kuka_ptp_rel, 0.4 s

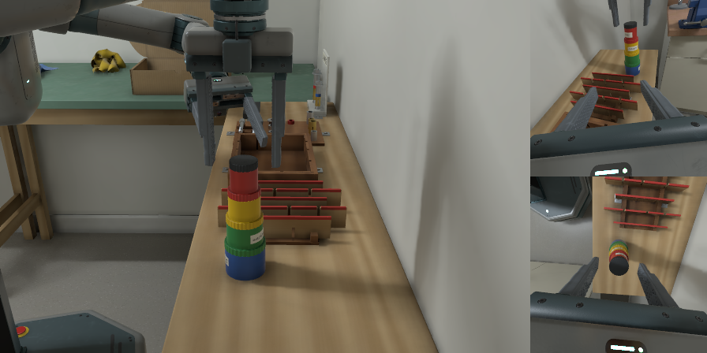R joints 135 77 -124 115 -78 95 144, 464 -484 179, 0 0 -100, 95 -32 0, 79. L joints 76 14 -91 110 -128 27 26, 500 -262 117, 8 -91 -41, -100 -9 0, 86. Torso joints 681. Base. Camera 338 -1086 427, 23 88 -41, 97 -25 0

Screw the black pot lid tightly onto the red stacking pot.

R: PTP_REL {A1 3.18, A2 -2.17, A3 4.05, A4 -3.40, A5 4.47, A6 6.17, A7 -0.37}
R: GRIP(95.7)
L: PTP_REL {A1 0.01, A2 0.03, A3 0.03, A4 0.06, A5 0.01, A6 0.04, A7 0.02}
